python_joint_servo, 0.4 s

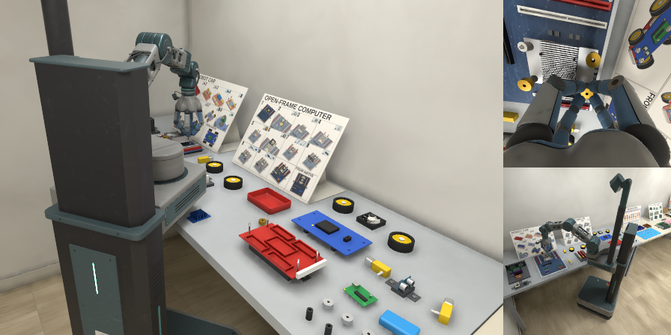R joints -70 65 52 66 0 62 75, 614 195 71, 0 0 -100, 33 -94 0, 15, tips 0 -16 156, 16 0 157, 0 18 157, -18 0 157. Torso joints 589. Base. Camera -762 -521 558, 88 27 -39, 32 -95 5
arm.servo_j([-1.223, 1.142, 0.909, 1.147, 0.009, 1.087, 1.305])
arm.gripper.move(0.015)
arm.move_thumb(0.000, -0.016, 0.156)
arm.move_index(0.016, 0.000, 0.157)
arm.move_middle(0.000, 0.018, 0.157)
arm.move_ring(-0.018, 0.000, 0.157)
torso.move(0.589)
base.move(0.000, 0.000, 0.000)

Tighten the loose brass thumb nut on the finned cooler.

arm.servo_j([-1.253, 1.181, 0.920, 1.123, 0.002, 1.096, 2.242])
arm.gripper.move(0.000)
arm.move_thumb(0.000, 0.000, 0.148)
arm.move_index(-0.008, 0.000, 0.142)
arm.move_middle(0.000, -0.006, 0.142)
arm.move_ring(0.006, 0.000, 0.142)
